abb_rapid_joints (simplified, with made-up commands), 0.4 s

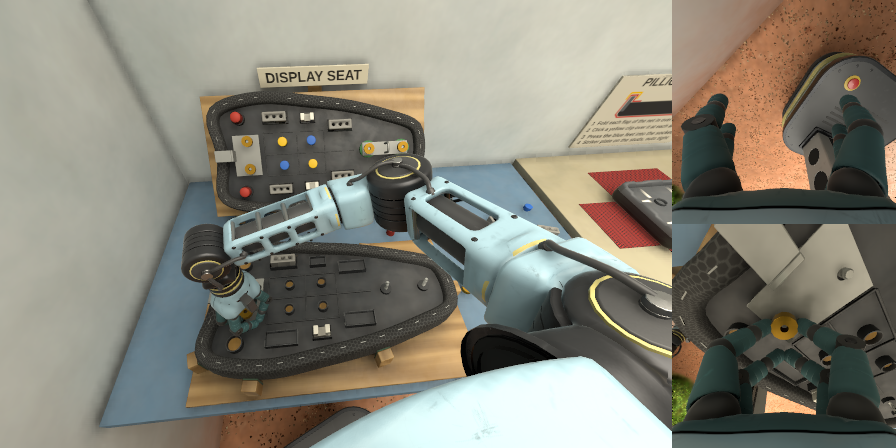R joints 75 12 -97 90 -101 83 -36, 398 15 889, -8 -4 -100, 42 -91 0, 21, tips 18 -18 131, 19 19 131, -19 7 127, -19 -6 127. L joints -21 28 -41 51 -163 18 -30, 64 319 485, 0 0 -100, 48 -88 0, 112, tips 19 66 131, 19 -66 131, -19 -66 131, -19 66 131. Torso joints 756. Base. Head -29 50. Camera 120 -35 1452, 56 -31 -77, -48 -88 0
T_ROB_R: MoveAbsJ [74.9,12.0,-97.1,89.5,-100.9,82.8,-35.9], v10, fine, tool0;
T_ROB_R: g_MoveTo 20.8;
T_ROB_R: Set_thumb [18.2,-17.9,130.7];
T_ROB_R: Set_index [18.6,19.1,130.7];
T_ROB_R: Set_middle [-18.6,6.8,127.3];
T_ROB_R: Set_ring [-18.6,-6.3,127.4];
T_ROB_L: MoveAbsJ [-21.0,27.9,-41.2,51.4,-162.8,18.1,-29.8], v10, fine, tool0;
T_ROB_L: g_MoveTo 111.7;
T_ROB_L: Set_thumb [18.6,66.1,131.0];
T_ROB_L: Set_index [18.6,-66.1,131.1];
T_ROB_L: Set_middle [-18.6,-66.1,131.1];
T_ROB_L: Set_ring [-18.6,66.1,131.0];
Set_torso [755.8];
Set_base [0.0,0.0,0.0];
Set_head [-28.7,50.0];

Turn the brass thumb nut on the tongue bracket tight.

T_ROB_R: MoveAbsJ [71.3,12.5,-93.0,89.7,-103.5,81.7,17.3], v50, fine, tool0;
T_ROB_R: g_MoveTo 7.2;
T_ROB_R: Set_thumb [18.2,-14.6,130.4];
T_ROB_R: Set_index [18.6,16.0,130.3];
T_ROB_R: Set_middle [-18.6,12.0,129.4];
T_ROB_R: Set_ring [-18.6,-11.5,129.5];
Set_base [0.0,-0.1,0.0];
